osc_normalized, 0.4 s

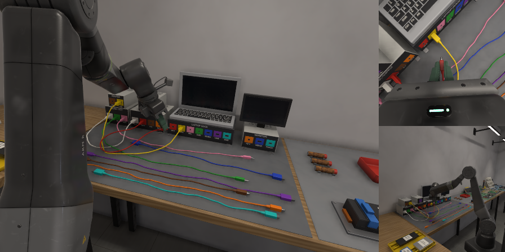R 585 212 77, 40 -18 -90, -41 -91 0, 10. Base. Camera 27 -227 392, 79 46 -40, 53 -85 6

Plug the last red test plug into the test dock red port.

[0.048, -0.006, 0.017, -0.006, 0.004, 0.466, 1.00, 0.000, 0.000, 0.000]
